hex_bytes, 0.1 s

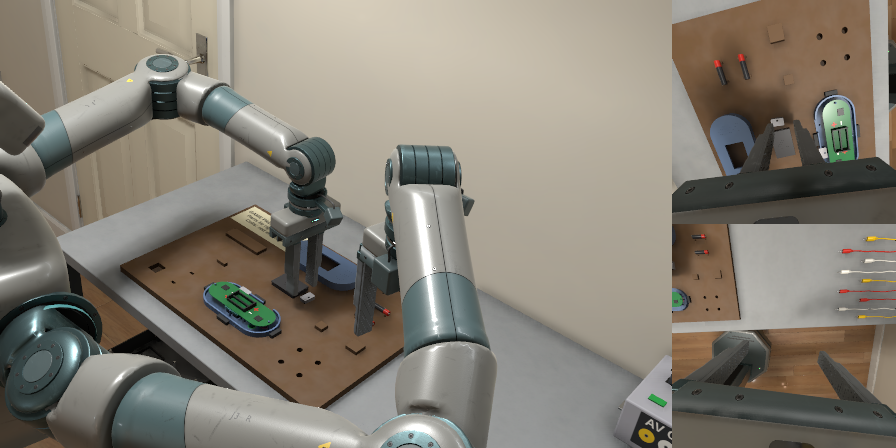R 120 668 746, 0 100 0, 58 0 -81, 128. L -7 888 1180, -1 100 -1, -74 -1 -67, 36. Base. Camera 945, 3 54 84, 100 -6 0

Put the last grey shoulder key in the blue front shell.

8008008008008008000008097FD8147FA7F080BB7B800800800
